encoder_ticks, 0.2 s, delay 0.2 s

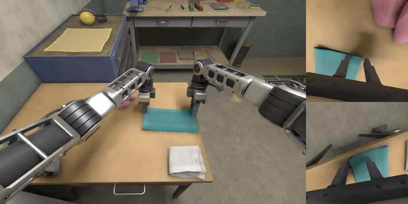R joints 64 19 -76 46 76 -89 -61, 519 -194 835, -24 1 -97, -97 7 24, 44. L joints 55 -6 -45 39 33 -89 -62, 539 35 830, -4 1 -100, 100 -7 -4, 36. Torso joints 477. Base. Head 0 49. Camera 118 0 1347, 66 0 -75, 0 -100 0
2779,2268,1186,2571,2908,1033,1357,44,2668,1975,1541,2491,2419,1036,1341,36,477,0,0,2048,2047,2603

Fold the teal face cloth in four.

2779,2268,1186,2572,2908,1032,1357,44,2657,1985,1539,2520,2416,1030,1349,36,477,0,0,2048,2046,2604
